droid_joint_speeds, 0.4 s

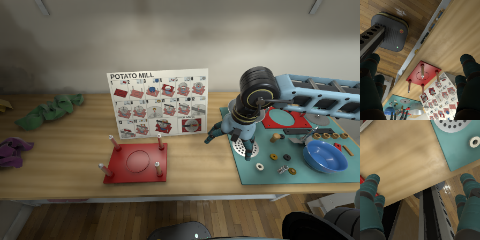R joints 106 68 -99 136 -82 89 14, 338 -206 1015, 1 1 -100, -59 -81 -1, 112, tips 19 -66 131, 19 66 131, -19 66 131, -19 -66 131. L joints 93 116 -59 113 -63 116 28, 247 473 1161, 8 -22 -97, 93 36 0, 112, tips 19 66 131, 19 -66 131, -19 -66 131, -19 66 131. Torso joints 715. Base. Camera 128 -12 1412, 64 -11 -76, -16 -99 0

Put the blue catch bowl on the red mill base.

[-0.09, 0.93, 0.05, -0.13, -0.18, 0.16, 0.01, 0.00, 0.000, 0.000, 0.000, 0.000, 0.000, 0.000, 0.000, 0.000, 0.000, 0.000, 0.000, 0.000, 0.00, 0.00, 0.00, 0.00, 0.00, 0.00, 0.00, 0.00, 0.000, 0.000, 0.000, 0.000, 0.000, 0.000, 0.000, 0.000, 0.000, 0.000, 0.000, 0.000, 0.000, 0.000, 0.000, 0.000]
